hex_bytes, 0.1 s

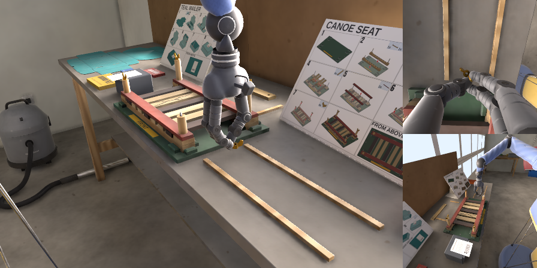R 34 374 745, -2 100 0, -86 -2 -51, 0, tips 0 -6 175, 15 8 177, -15 3 176. Base. Camera 1244, -3 43 90, 100 8 0

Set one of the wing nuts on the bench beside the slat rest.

8067FE856800800800FFF800800800800800800800800800800800800
